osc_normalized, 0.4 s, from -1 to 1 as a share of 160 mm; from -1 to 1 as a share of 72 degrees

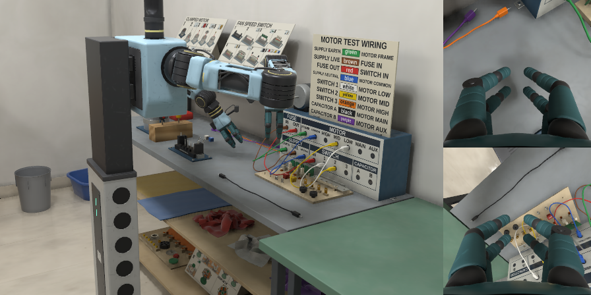R 377 -208 1009, 0 0 -100, 50 86 0, 20, tips 18 -18 131, 19 18 131, -19 18 131, -19 -18 131. L 481 232 863, 51 -27 -82, -49 -87 -1, 19, tips 18 18 131, 19 -18 131, -19 -18 131, -19 18 131. Base. Camera -537 -1624 1437, 44 86 -27, 89 -45 1

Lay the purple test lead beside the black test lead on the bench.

[0.000, 0.000, 0.000, 0.000, 0.000, 0.000, 0.65, 0.000, 0.000, 0.000, 0.000, 0.000, 0.000, 0.000, 0.000, 0.000, 0.000, 0.000, 0.000, 0.058, 0.004, -0.002, -0.007, -0.014, 0.001, 0.58, 0.000, 0.018, 0.000, 0.000, -0.019, 0.000, 0.000, -0.018, -0.002, 0.000, 0.016, 0.000, 0.000, 0.000, 0.000]
